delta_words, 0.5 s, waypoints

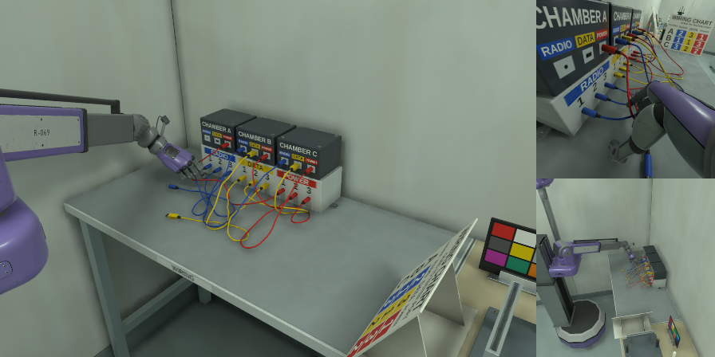R -249 619 1246, 29 87 40, 80 0 -60, 41, tips 15 6 119, 15 89 121, 7 36 86, -9 31 79, -18 32 71. Base. Camera 1423, -1 46 89, 100 2 0

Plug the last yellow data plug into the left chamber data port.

R left 25 up 63 near 24 open 4t501497503i500502501m500500500r500500499l500500501 B500500500
